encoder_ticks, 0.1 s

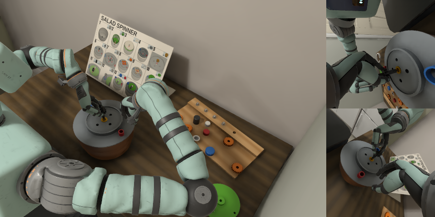R joints 63 70 -31 128 127 -86 14, 397 -138 188, 0 0 -100, 16 99 0, 26, tips 12 20 105, 20 59 105, 5 59 105. L joints 72 42 -44 132 105 -77 -27, 357 -38 186, 46 -40 -79, 69 73 4, 11, tips 13 -20 105, 13 -50 106, 6 -37 55. Torso joints 188. Base. Camera -8 -572 878, 54 40 -74, 62 -78 3
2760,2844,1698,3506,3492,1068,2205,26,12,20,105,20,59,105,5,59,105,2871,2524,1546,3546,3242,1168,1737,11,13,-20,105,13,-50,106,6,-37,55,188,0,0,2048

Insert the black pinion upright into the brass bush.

2761,2843,1698,3506,3492,1068,2205,27,12,20,105,21,58,105,5,59,106,2869,2523,1534,3558,3201,1171,1787,0,14,-28,103,14,-43,104,5,-37,55,188,0,0,2048
